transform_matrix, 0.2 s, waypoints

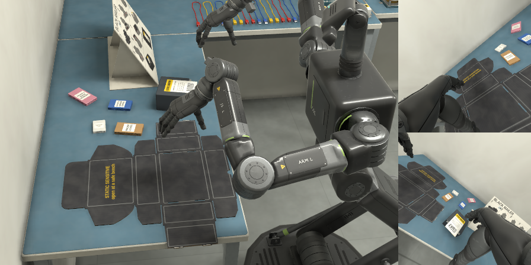R 348 -359 269, 0 1 -100, 100 0 0, 96, tips 15 -12 123, 21 106 124, 4 106 125, -13 107 122, -28 104 102. L 502 5 203, 0 1 -100, -100 0 0, 96, tips 15 12 123, 21 -106 124, 4 -106 125, -13 -107 122, -28 -104 102. Base. Camera 614 1184 1175, -10 -76 -64, -99 12 1
right matrix: 0.000 1.000 0.004 0.348 1.000 0.000 0.007 -0.359 0.007 0.004 -1.000 0.269; gripper: 0.096; thumb: 0.015 -0.012 0.123; index: 0.021 0.106 0.124; middle: 0.004 0.106 0.125; ring: -0.013 0.107 0.122; little: -0.028 0.104 0.102
left matrix: 0.001 -1.000 -0.001 0.502 -1.000 -0.001 0.008 0.005 -0.008 0.001 -1.000 0.203; gripper: 0.096; thumb: 0.015 0.012 0.123; index: 0.021 -0.106 0.124; middle: 0.004 -0.106 0.125; ring: -0.013 -0.107 0.122; little: -0.028 -0.104 0.102
base: 0.000 0.000 0.000

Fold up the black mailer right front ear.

right matrix: 0.000 1.000 0.000 0.350 1.000 0.000 0.001 -0.354 0.001 0.000 -1.000 0.270
left matrix: 0.001 -1.000 -0.001 0.503 -1.000 -0.001 0.001 0.010 -0.001 0.001 -1.000 0.202
base: 0.000 0.002 0.001
